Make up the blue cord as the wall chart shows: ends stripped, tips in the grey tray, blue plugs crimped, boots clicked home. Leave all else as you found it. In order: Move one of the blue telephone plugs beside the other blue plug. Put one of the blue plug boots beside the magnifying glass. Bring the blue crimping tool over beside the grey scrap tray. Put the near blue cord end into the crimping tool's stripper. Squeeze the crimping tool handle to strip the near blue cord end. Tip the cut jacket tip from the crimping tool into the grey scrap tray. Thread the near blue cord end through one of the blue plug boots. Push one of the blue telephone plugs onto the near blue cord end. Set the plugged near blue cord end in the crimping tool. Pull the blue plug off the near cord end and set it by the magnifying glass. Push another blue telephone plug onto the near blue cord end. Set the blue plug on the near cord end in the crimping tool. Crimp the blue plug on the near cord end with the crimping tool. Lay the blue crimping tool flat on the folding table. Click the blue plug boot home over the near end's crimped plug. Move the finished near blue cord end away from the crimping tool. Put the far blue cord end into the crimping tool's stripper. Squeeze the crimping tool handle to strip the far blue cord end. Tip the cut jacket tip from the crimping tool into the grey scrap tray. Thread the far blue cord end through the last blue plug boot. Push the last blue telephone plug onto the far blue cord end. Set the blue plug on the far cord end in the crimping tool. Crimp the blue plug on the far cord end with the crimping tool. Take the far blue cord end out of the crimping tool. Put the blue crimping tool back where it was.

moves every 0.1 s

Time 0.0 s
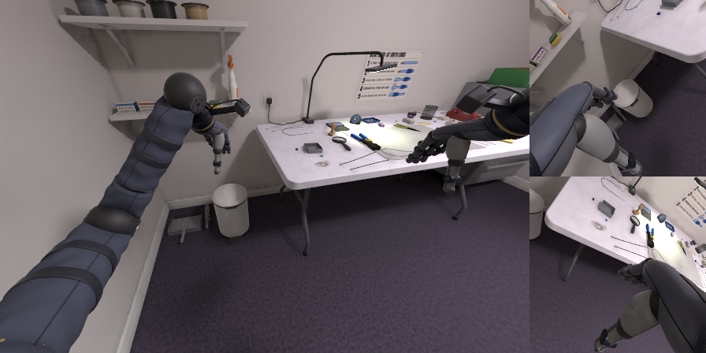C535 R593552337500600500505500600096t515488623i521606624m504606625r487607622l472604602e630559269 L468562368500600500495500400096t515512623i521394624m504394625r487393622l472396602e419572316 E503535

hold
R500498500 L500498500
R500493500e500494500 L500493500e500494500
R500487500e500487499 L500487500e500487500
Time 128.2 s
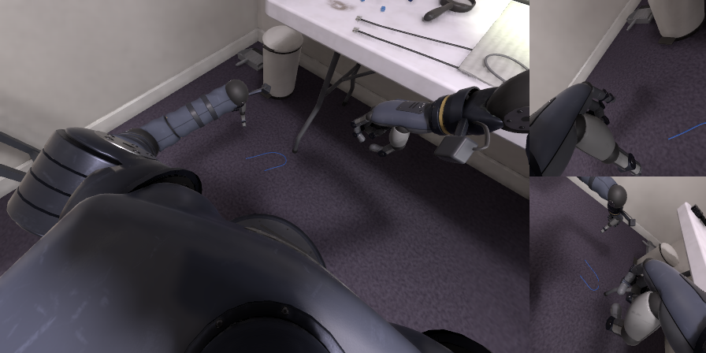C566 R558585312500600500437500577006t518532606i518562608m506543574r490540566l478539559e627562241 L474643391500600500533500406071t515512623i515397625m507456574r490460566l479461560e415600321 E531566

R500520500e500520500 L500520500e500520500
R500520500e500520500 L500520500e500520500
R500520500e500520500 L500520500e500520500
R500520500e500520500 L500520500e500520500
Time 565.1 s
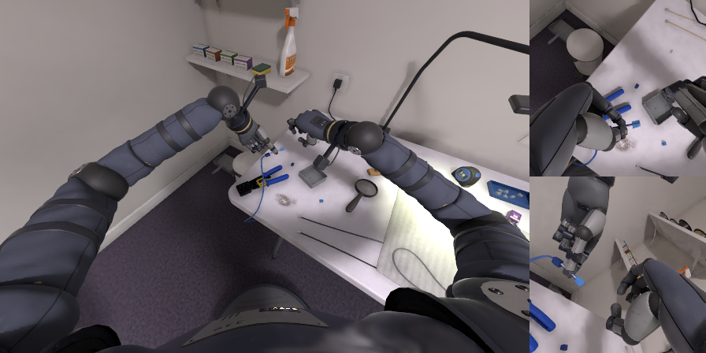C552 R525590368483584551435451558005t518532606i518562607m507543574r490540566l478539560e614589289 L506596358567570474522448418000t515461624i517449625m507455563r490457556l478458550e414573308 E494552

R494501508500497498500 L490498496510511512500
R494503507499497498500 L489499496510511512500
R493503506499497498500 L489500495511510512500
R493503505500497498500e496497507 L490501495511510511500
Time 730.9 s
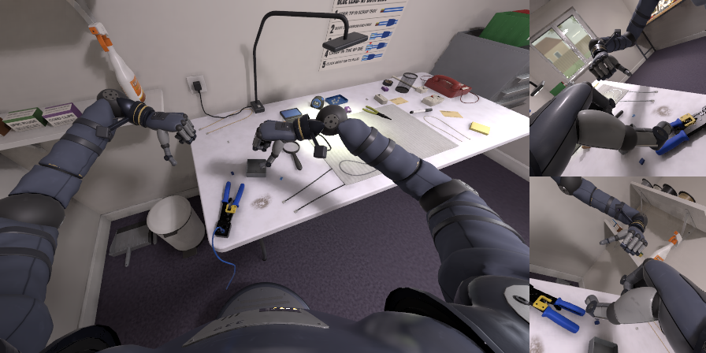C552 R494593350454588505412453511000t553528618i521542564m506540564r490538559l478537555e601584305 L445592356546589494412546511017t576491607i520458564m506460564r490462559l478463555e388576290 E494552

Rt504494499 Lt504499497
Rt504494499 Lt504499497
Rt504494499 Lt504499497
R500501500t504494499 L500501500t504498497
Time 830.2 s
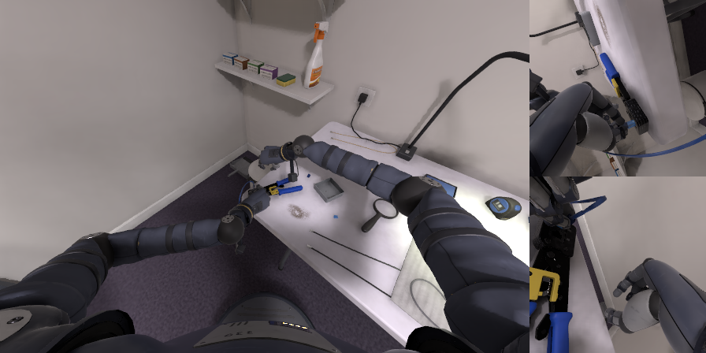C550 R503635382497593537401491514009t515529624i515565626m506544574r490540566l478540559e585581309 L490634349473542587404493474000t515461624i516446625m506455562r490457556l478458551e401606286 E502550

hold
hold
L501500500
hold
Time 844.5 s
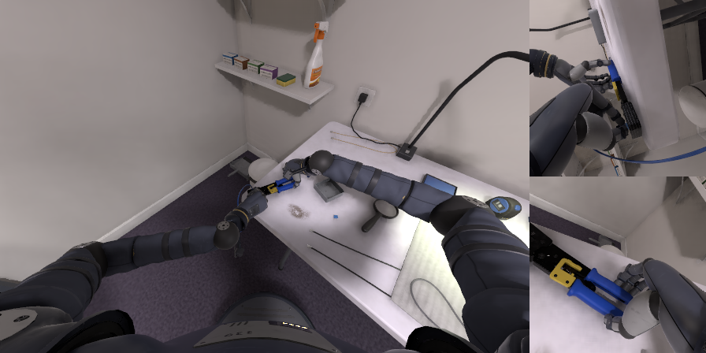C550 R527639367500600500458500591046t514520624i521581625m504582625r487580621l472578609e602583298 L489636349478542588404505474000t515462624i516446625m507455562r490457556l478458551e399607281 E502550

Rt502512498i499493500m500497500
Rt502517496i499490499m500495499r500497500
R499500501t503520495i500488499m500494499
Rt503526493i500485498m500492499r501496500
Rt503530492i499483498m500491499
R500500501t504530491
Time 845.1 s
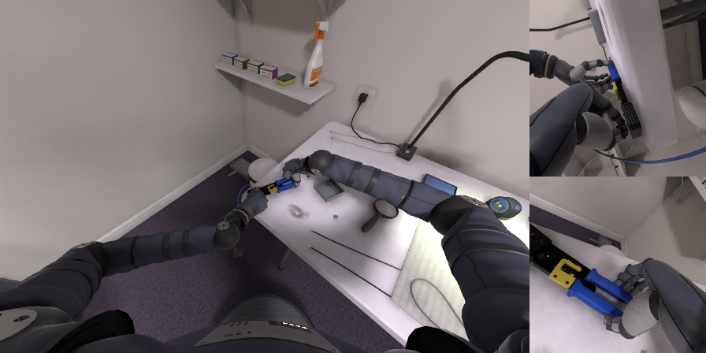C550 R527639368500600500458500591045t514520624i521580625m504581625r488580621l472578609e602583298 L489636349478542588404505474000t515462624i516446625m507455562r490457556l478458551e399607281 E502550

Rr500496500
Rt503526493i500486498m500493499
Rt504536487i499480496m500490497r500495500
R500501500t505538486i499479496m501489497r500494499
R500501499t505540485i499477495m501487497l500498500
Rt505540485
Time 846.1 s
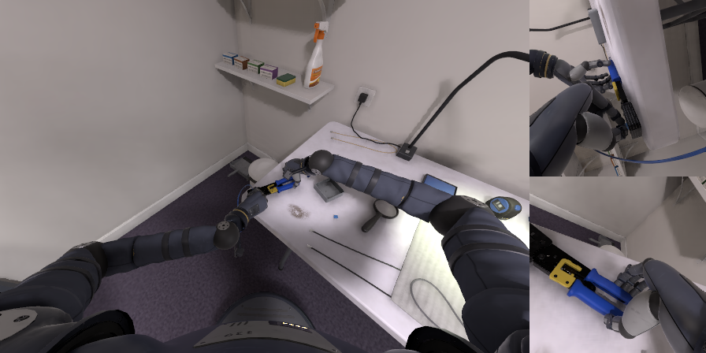C550 R527639368500600500458500591044t514521624i521580625m504581625r487579621l472576609e602583298 L489636349478542588404505474000t515462624i516446625m507455562r490457556l478458551e399607281 E502550

hold
hold
R501500498t503529491i500483497m500491498r501496500
R502500496t501509499i500495500m500497500r500499500
R503501495t500499500i500501500m500501500r500501500l500501500
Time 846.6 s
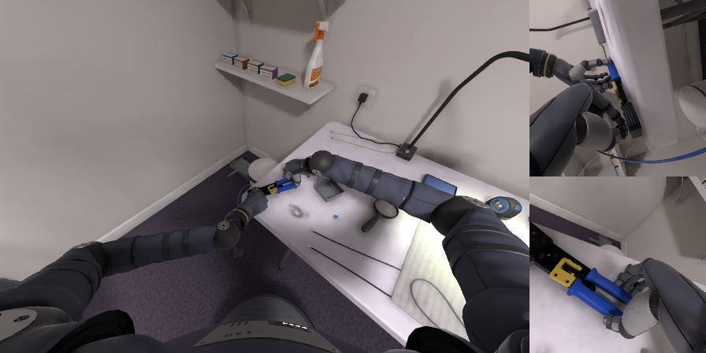C550 R527638367500600500458500591046t515520624i521581625m504581625r487580621l472576609e603583297 L489636349478542588404505474000t515462624i516446625m507455562r490457556l478458551e399607281 E502550

R503501495t499498500i500502500m500502500r500502500l500503500
R501501496t499498500i500502500m500503500r500504500l500504500
Rt499497500i500502500m500503500r500504500l500506500
Rt499485499i500511500m500512500r500511500l500513499
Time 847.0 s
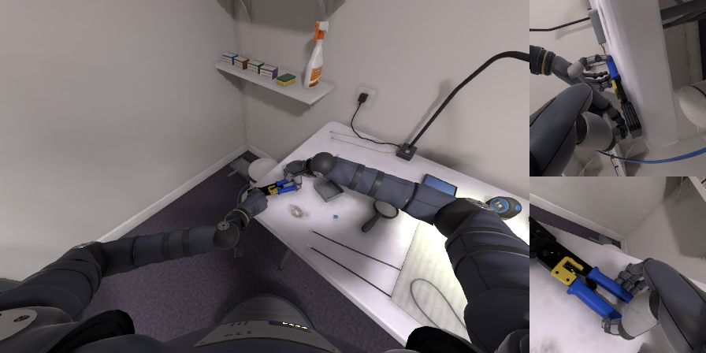C550 R528639365500600500458500591056t515514625i521586626m504586625r487584621l472581609e604583296 L489636349478542588403505474000t515462624i516446625m507455562r490457556l478458551e399607281 E502550

Rt499484499i500512500m500513500r501513500
R501500501t500487498i500508499m500509499r501512500l501506499
Rt500498500i500498500m500499500r500502500
Rt501503501i500494500m500494500r500495500
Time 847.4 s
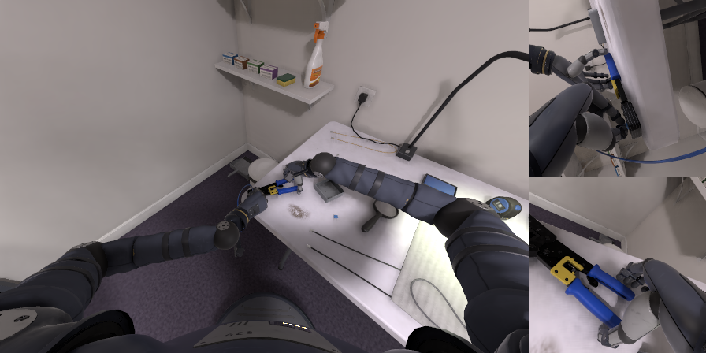C550 R528639365500600500458500591082t515499623i521596625m504597625r488598621l472592608e604583296 L489636349478542588404505474000t515462624i516446625m507455562r490457556l478458551e399607281 E502550

Ri500494500m500493500r500493500
Rt500503500
hold
hold
hold
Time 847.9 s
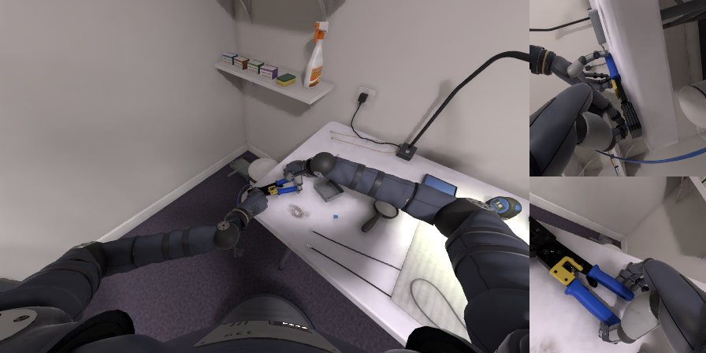C550 R528639365500600500458500591072t515504624i521590625m504591625r488591621l472592608e604583296 L489636349478542588404505474000t515462624i516446625m507455562r490457556l478458551e399607281 E502550

R499500501t500504500i500496500m500497500r500496500l500497501
R498500503t500506500i500494500m500495500r500495500l500495501
R498500504t500506500i500494500m500495500r500495500l500494501
R498499503t500501500i500494500m500495500r500495500l500495500
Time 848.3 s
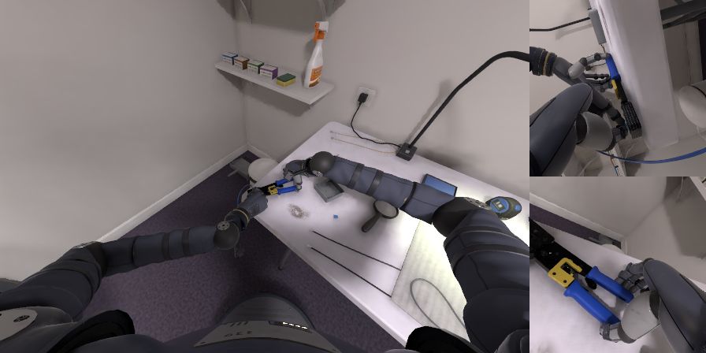C550 R527639366500600500458500591064t515507624i521586625m504586625r488586621l473587609e603583297 L489636349478542588404505474000t515462624i516446625m507455562r490457556l478458551e399607281 E502550

R498499503i500501500m500495500r500495500l500496500
R498500503i500501500m500495500r500495500l500496500
R499500502t501502500i500499500m500501500r500495500l500497500
Rt502519500i500490500m500498500r500497500
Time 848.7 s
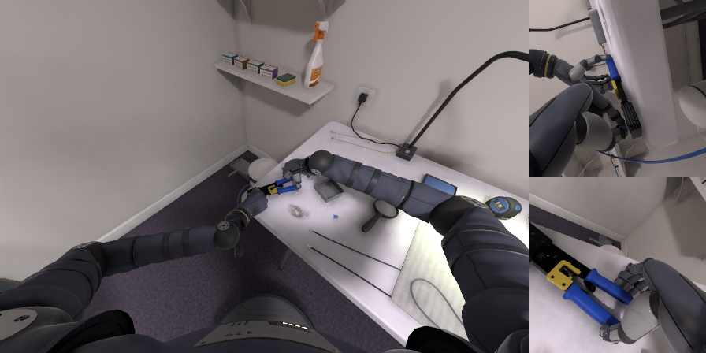C550 R527639367500600500458500591064t514505624i521585625m504582625r488581622l473581609e602583298 L489636349478542588404505474000t515462624i516446625m507455562r490457556l478458551e399607281 E502550

Rt503534496i499483499m500493499r500496500
Rt504543490i499479497m500489498r500495499
Rt504533491i499480496m500491498r500492499
Rt504536488i499473494m500484497r500492499l500494500
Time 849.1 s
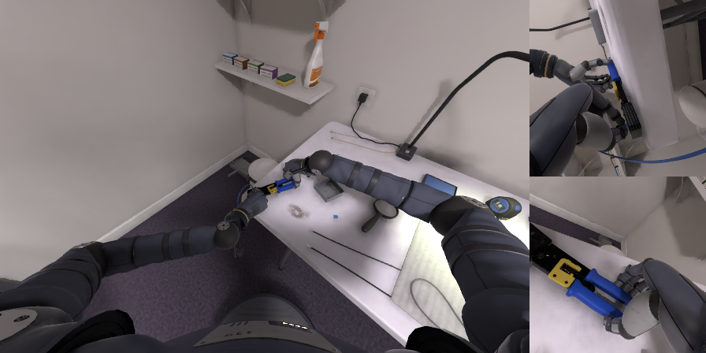C550 R527639367500600500458500591045t514519624i521579625m504580625r488578621l473581609e602583298 L489636349478542588404505474000t515462624i516446625m507455562r490457556l478458551e399607281 E502550

Rl500492500
Rt505537487i500473493r500493499 Lt504481492i503518492
Rt505539487i500475494r500493499
hold
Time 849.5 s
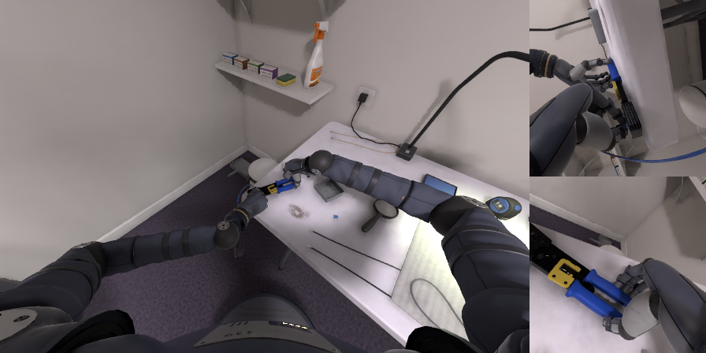C550 R527639367500600500458500591044t515517624i521577625m504577625r487575621l472573609e602583298 L489636349478542588404505474000t515462624i521446625m507455562r490457556l478458551e399607281 E502550

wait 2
L501502500
hold
Lt504481493
R499501500
hold
Lt504480492
R499501500
Lt505479492
L500502500
L500501500
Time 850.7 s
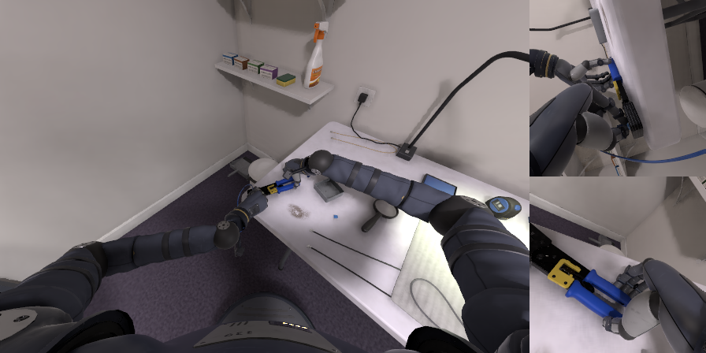C550 R527639368500600500458500591044t515517624i521576625m504577625r487575621l472573609e602583298 L489636349478542588404505474000t517462624i522447625m507455562r490457556l478458551e399607281 E502550

Rt503540487r501494499 L500500500
L500500500t505480492i498518492
L500500500
Lt506480492i499518492
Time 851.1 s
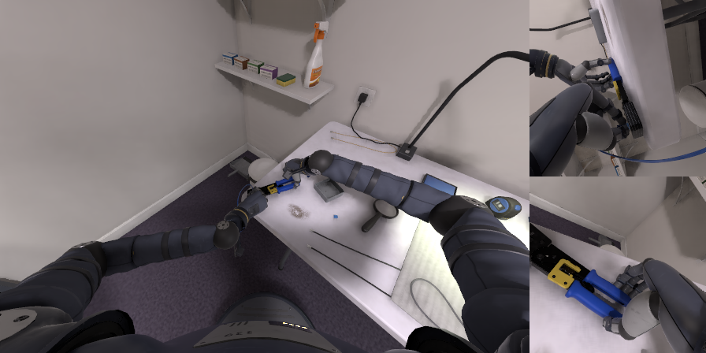C550 R527639368500600500458500591044t514517624i521576625m504577625r487575621l472573609e602583298 L489636349478542588404505474000t517462624i518446625m507455562r490457556l478458551e399607281 E502550

L500499500i502517492
hold
hold
Li502516493
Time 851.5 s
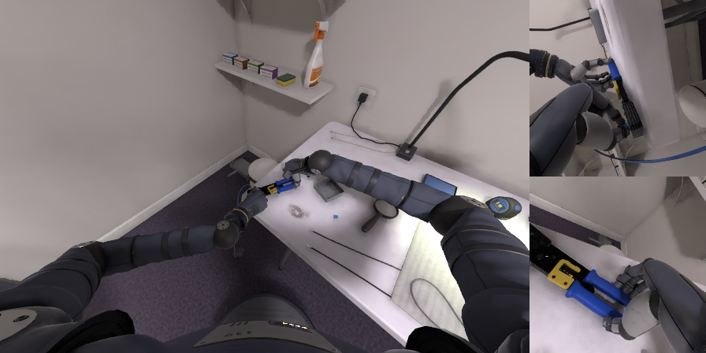C550 R527639368500600500458500591044t514517624i521576625m504577625r487575621l472573609e602583298 L489636349478542588404504474000t518462624i517447625m507455562r490457556l478458551e398607281 E502550

hold
hold
Lt503480492
L500499500
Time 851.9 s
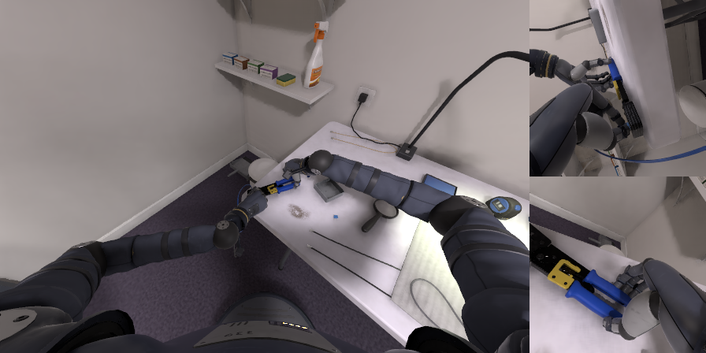C550 R527639368500600500458500591044t514517624i521576625m504577625r487575621l472573609e602583298 L489636349478542588403504474000t518462624i516447625m507455562r490457556l478458551e398607281 E502550

hold
hold
R499500500t505539485i499473492m501485496l500495500
hold
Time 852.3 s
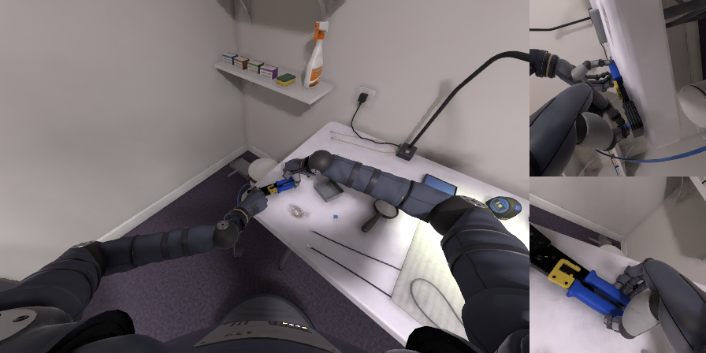C550 R527639367500600500458500591038t514521624i521574625m504574625r488573621l472571609e602583298 L489635349478542588403504474000t518462624i516447625m507455562r490457556l478458551e398607281 E502550

hold
hold
R500500498t504534489i500478494m500488497
R501500497t501515497i500491498m500495499r500499500
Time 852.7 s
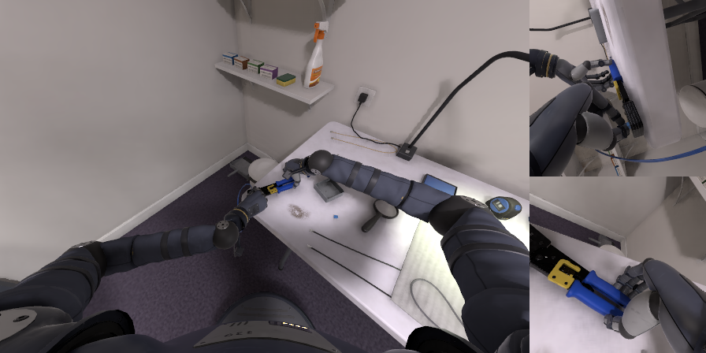C550 R527639367500600500458500591038t514521624i521574625m504574625r488572621l472568609e602583298 L489635349478542588403504474000t518462624i516447625m507455562r490457556l478458551e398607281 E502550

R501500496t500499500i500501500m500501500r500501500l500501500 Lt503480491
R502500496t499498500i500502500m500502500r500502500l500502500
R502501496t500497500i500502500m500503500r500504500l500504500
R502501496t499500500i500502500m500502500r500504500l500505500
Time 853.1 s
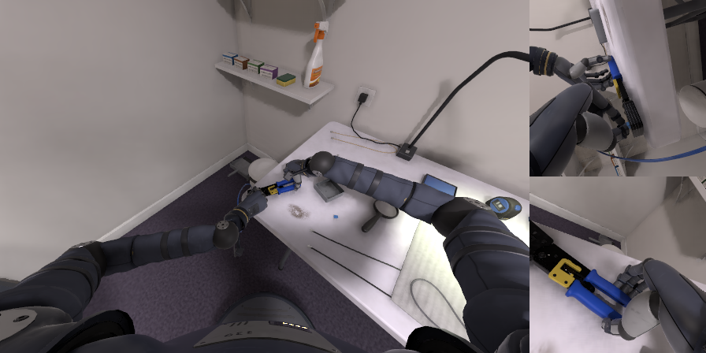C550 R527639366500600500458500591049t515514625i521579626m503578626r487576621l472570609e603584297 L489635349478542588403505474000t517462624i516446625m507455562r490457556l478458551e398607281 E502550

Rt499494499i500508499m501508499r500510500l500516500 Lt502480492
R501501499t499486499i500516499m501516499r501513500l500521498
Rt500486499i500516499m501517499r501515500
Rt500490499i500507500m500509499r500514500
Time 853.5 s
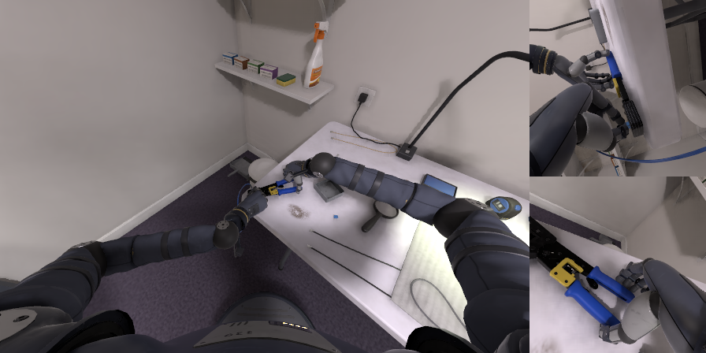C550 R528639365500600500458500591078t514501624i521595625m504594625r488591621l472591608e603584296 L489635349478542588403505474000t517462624i516446625m507455562r490457556l478458551e398607281 E502550

Rt501500500i500497500m500498500r499503500
Rt500504501i500495501m500494501r499497500l500501500
Rt500504501
R501498501
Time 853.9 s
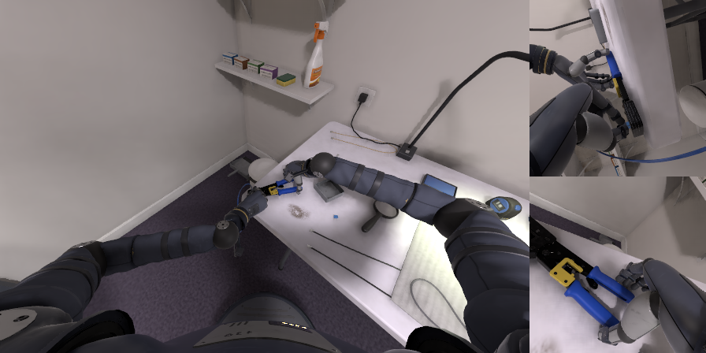C550 R528639365500600500458500591075t515501624i521592625m504592625r487593621l472594607e604584296 L489635349478542588403505474000t517462624i516446625m507455562r490457556l478458551e398607281 E502550

Ri500499500r500499500
hold
Lt501481492i503517492
hold
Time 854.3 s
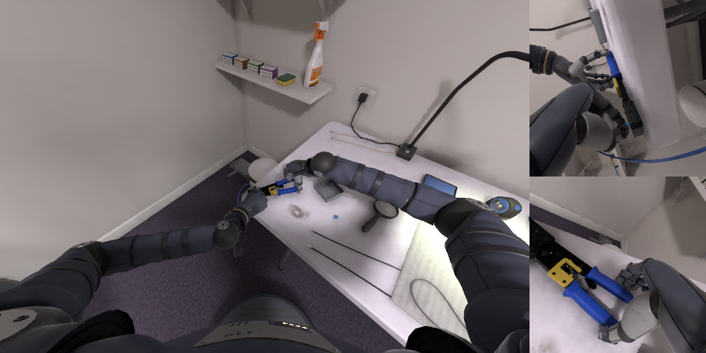C550 R528638365500600500458500591074t515502624i521591626m504591626r487592621l472593608e604583296 L489635349478542588403505474000t517462624i516446625m507455562r490457556l478458551e398607281 E502550

hold
hold
hold
hold
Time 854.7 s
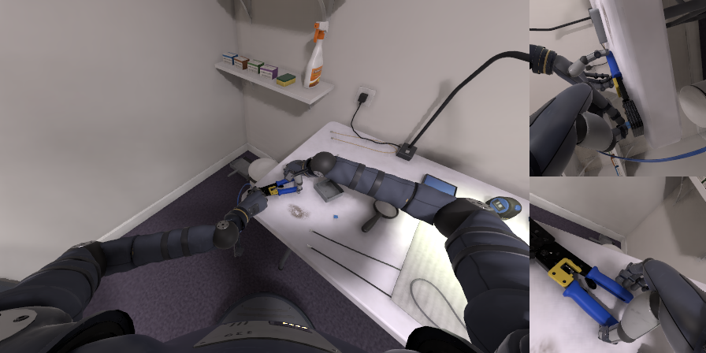C550 R528638365500600500458500591074t515502624i521591625m504591626r487592621l472593608e604583296 L489635349478542588404505474000t516461623i516446625m507455562r490457556l478458551e398607281 E502550

hold
hold
hold
hold
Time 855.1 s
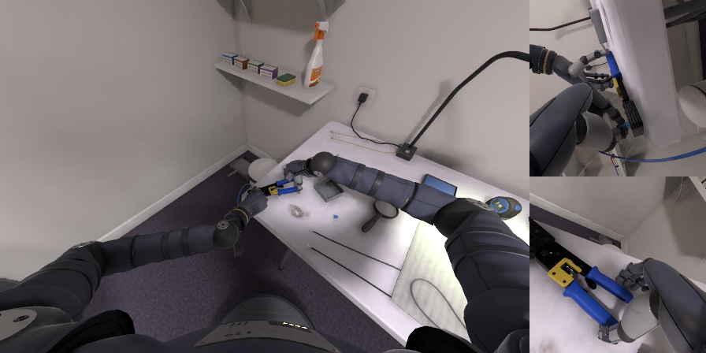C550 R528638365500600500458500591074t515502624i521591625m504591626r487592621l472593608e604583296 L489635349478542588404505474000t516461623i516446625m507455562r490457556l478458551e398607281 E502550

L501501500
L501502500
L501502500
hold
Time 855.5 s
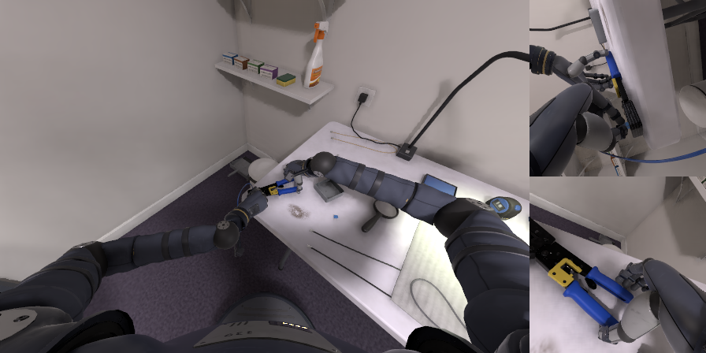C550 R528638365500600500458500591074t515502624i521591625m504591626r487592621l472593608e604583296 L489636349478542588404505474000t515461623i516446625m507455562r490457556l478458551e399607281 E502550

hold
L500501500
L501501500
hold
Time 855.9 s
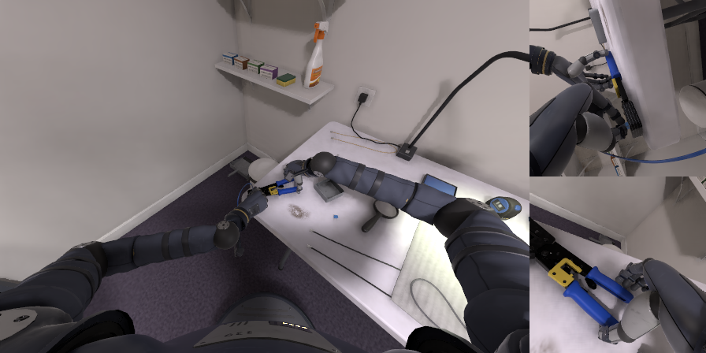C550 R528638365500600500458500591074t515502624i521591625m504591626r487592621l472593608e604583296 L489636349478542588404505474000t515461623i516446625m507455562r490457556l478458551e399607281 E502550

hold
hold
L499500500
hold
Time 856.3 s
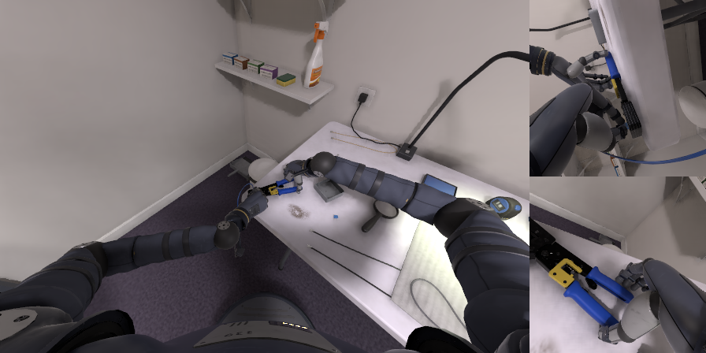C550 R528638365500600500458500591074t515502624i521591625m504591626r487592621l472593608e604583296 L489636349479542588403505474000t515461623i516445625m507455562r490457556l478458551e399607281 E502550

hold
hold
hold
hold
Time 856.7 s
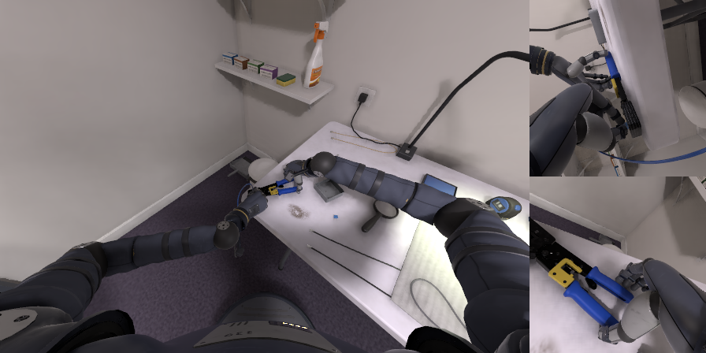C550 R528638365500600500458500591074t515502624i521591625m504591626r487592621l472593608e604583296 L489636349478542588403505474000t515461623i516445625m507455562r490457556l478458551e399607281 E502550

hold
R499500501t500504500i500496500m500495500r500494500l500491502
Rt500510500
R499500502t500504500i500496500m500495500r500494500
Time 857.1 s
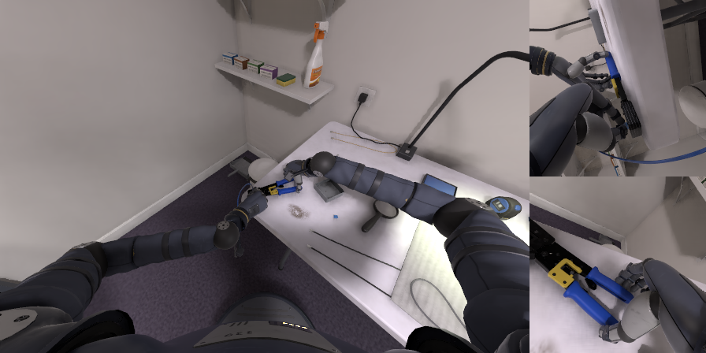C550 R528639366500600500458500591067t515505624i521588625m504587626r487588621l472586609e603583296 L489636349478542588403505474000t515461623i516445625m507455562r490457556l478458551e399607281 E502550

R499500502t500497500i500496500m500495500r500495500
R499500502i500495500m499500500
Rt501506500i500499500m500500499r500497500l500499500
Rt501517499i500496500m500498499r500499500l501500500
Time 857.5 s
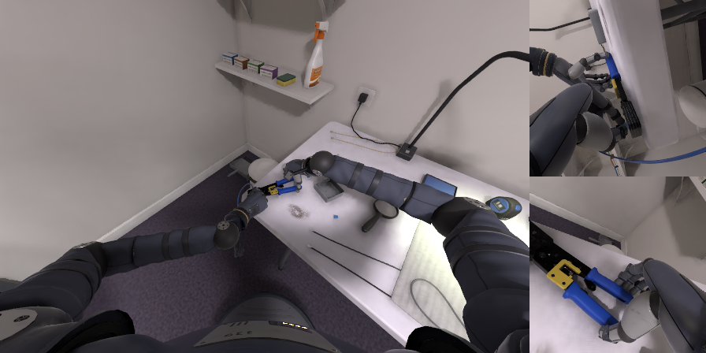C550 R527639366500600500458500591066t515504625i521584625m504586625r487583621l472584610e603583297 L489636349478542588404505474000t515461623i516445625m507455562r490457556l478458551e399607281 E502550

Rt501525498i500491500m500494499r500499500l500499500
Rt501522498i500490500r500496500
Rt502517498i500487499m500490499r500497500l500497500
R499500499t502509499i500490499m500492500l500492500
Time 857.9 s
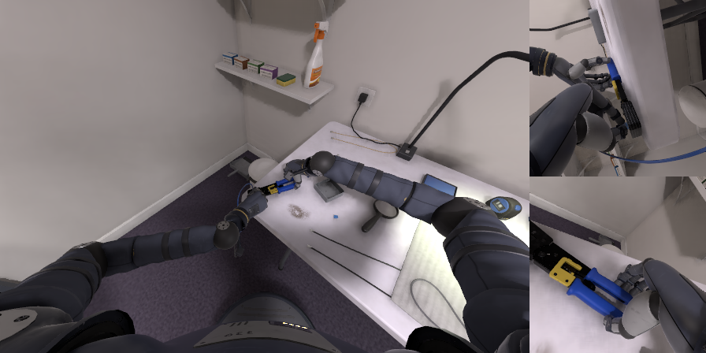C550 R527639366500600500458500591047t514519624i521581626m504581625r487581621l472583610e603584297 L489636349478542588404505474000t515461623i516446625m507455562r490457556l478458551e399607281 E502550

Rt502506499i500492499m500494500
Rt502503500i500495500m500496500
Rt502502500i500496500
Rt501502500i500497500m500498500
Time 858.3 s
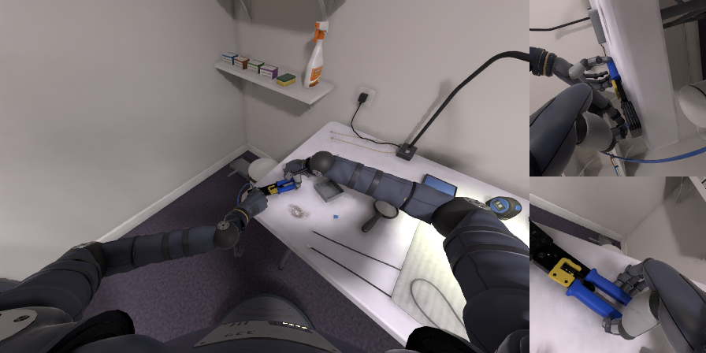C550 R527639366500600500458500591048t515516625i521580626m504579625r487580621l472576610e603584297 L489636349478542588404505474000t515461623i516446625m507455562r490457556l478458551e399607281 E502550

Rt501502500i500498500
Rt501502500
Rt501506499i500495499m500497499
R499500501t502515498i500491499m500495499r500498500
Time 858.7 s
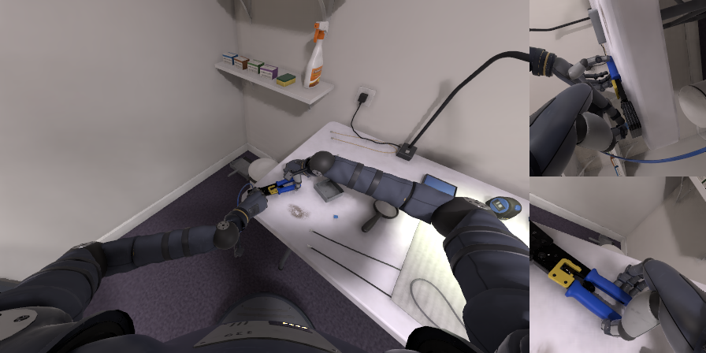C550 R527639366500600500458500591051t515513625i521580626m504580625r487580621l472576610e603584297 L489636349478542588403505474000t515461623i516446625m507455562r490457556l478458551e399607281 E502550

R498500502t502523496i500487498m500493499
R498500503t502523496i500487498m501493499r500497500
R499500503t503523495i499486497m501492498l500498500
Rm500491498r500497500
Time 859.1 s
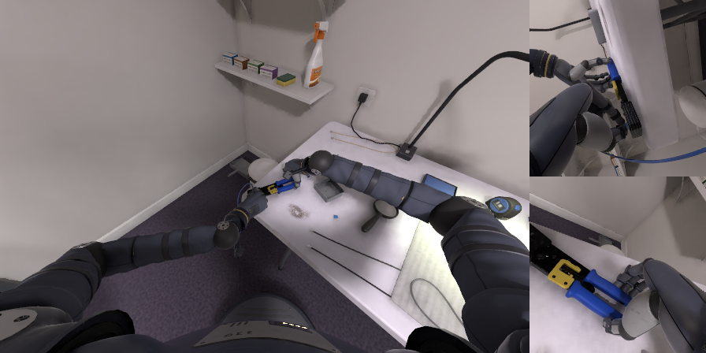C550 R527639367500600500458500591046t514516624i521577625m504578625r487578621l472575610e602584298 L489636349478542588403505474000t515461623i517446625m507455562r490457556l478458551e399607281 E502550

hold
hold
Lt502489496i502511496
Lt500498499i500502499
Lt500501500i500499500
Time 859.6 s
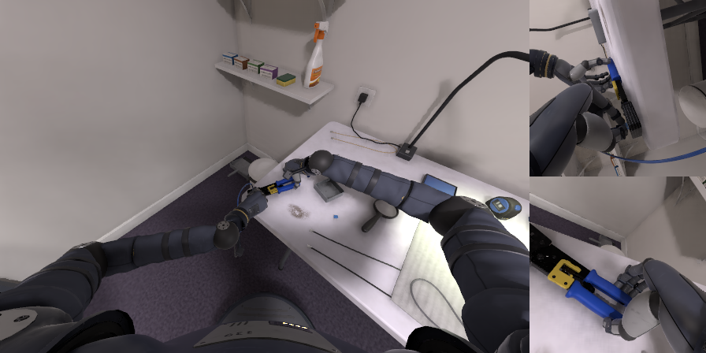C550 R527639367500600500458500591045t514516624i520577625m504577625r487577621l472574610e602584298 L489636349478542588403505474000t515462623i517445625m507455562r490457556l478458551e399607281 E502550

Lt500502500i499498500
Lt500503500i499497500
Lt500506500i499493500m500500502r500501501l500501501
Lt500506500r500501502
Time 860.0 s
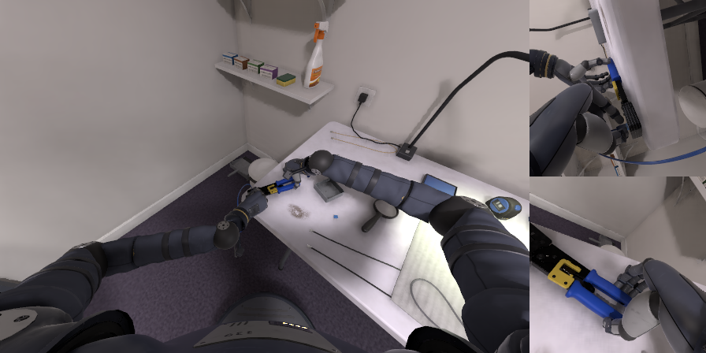C550 R527639367500600500458500591045t514516624i520577625m504577625r487577621l472574610e602584298 L489636349478542588403505474004t515466624i516441625m507455563r490457556l478458551e399607281 E502550

Li499495500m500501507r500502506l501502505
Rt504524495i500487498r500498500 Lm500503506r500501504l501501504
Lt501501501m500501506
Lm500500505r500502503l501501503
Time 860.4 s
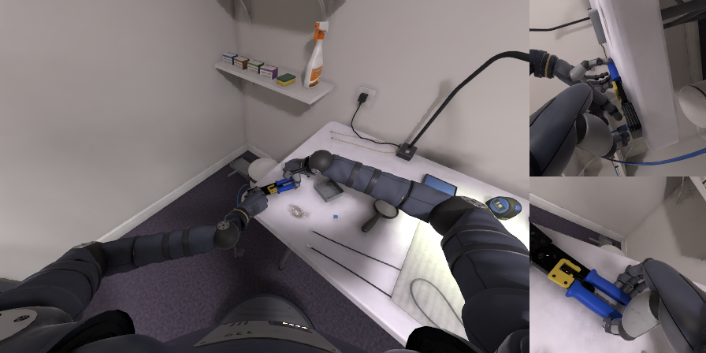C550 R527639367500600500458500591045t515516624i521577625m504577625r487577621l472574610e602584298 L489636349478542588403505474009t515471624i515436625m507457569r490459561l479460555e399607281 E502550

Lr500502503
Lr500501503
Lm499500501l500500502
Lr500499502
Lm500500501
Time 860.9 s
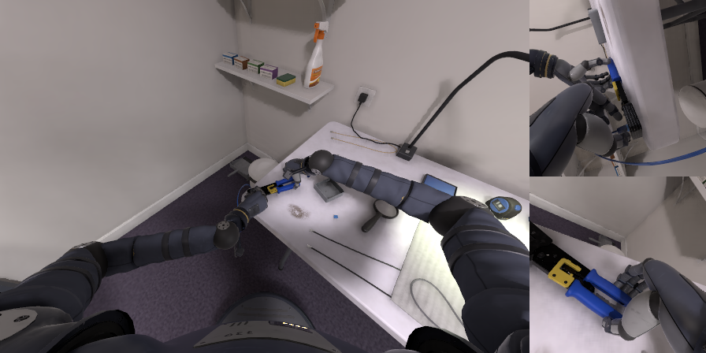C550 R527639367500600500458500591045t515516624i521577625m504577625r487577622l472574610e602584298 L489636349478542588403505474010t515471625i515436625m506457574r490460565l479461559e399607281 E502550

Rt504532492i499482497m501490498r500496499 L501499498t500503500i500497500
Rt504534490i499481496 L501497495
Rt504535490 L503495490t500502500
Ri500481496m500490497 L504493484
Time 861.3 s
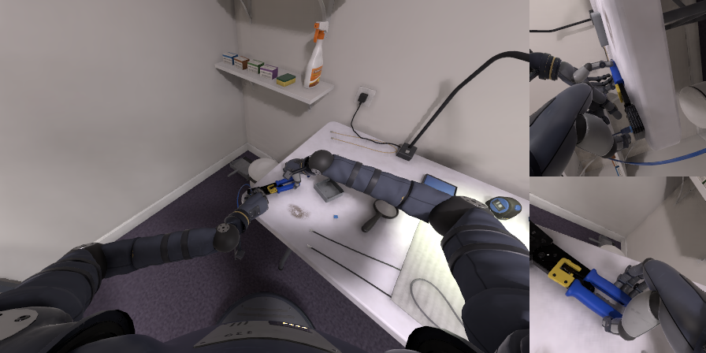C550 R527639367500600500458500591045t515517624i520577625m504577625r487576621l472574610e602584298 L490635346478542588403505474014t515474625i515433625m507457574r490460566l479461560e399608281 E502550

L506489478
L506487473
R500500499 L506488474500499497500
R501500496 L506490480499496492500e504508491
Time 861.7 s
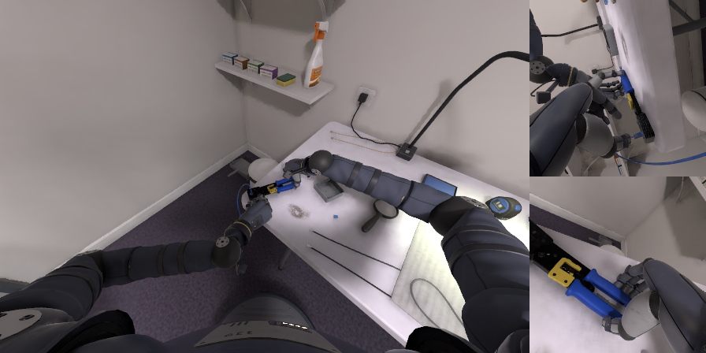C550 R527639367500600500458500591044t516517624i521577625m504577625r487575621l472574610e602584297 L492630335479543588404508473014t515474625i515433625m507457574r490460566l479461560e400610277 E502550

R504500492 L506491486499494488500e506509490
R507500488 L508491489499494486500e508511489
R508500485t500534490i499480495m501489497 L510492490499495486500
R509500485 L511493491499495486500
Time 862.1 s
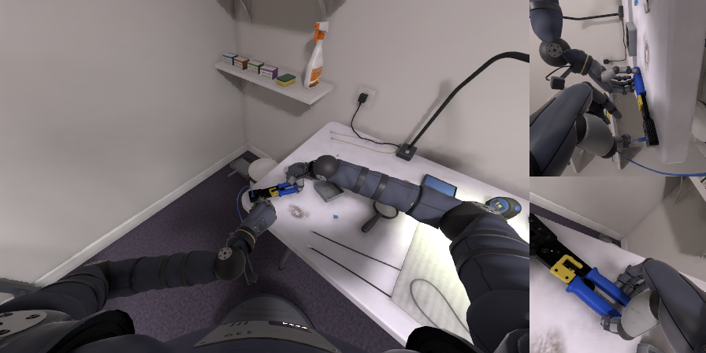C550 R530639362500600500458500591044t518517624i520578625m504577625r487575621l472574610e606584294 L496626330481549585410527465014t515474625i515433625m507457574r490460566l479461560e403615273 E502550

R508500487 L512493493499494486500
R506500490 L513493495499494487500
R503500493 L511495497499495489500
Rt499533490r501498500 L506497499
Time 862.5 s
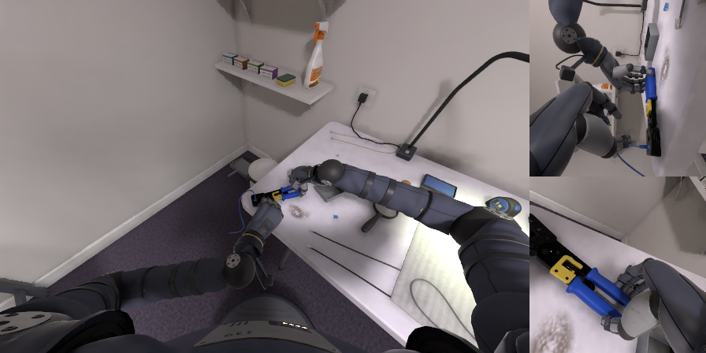C550 R532639358500600500458500591044t517517624i520578625m504577625r487575621l472574610e609584291 L501624328484554583419541458014t515474625i515433625m507457574r490460566l479461560e410621269 E502550

hold
hold
Rt498533491
hold
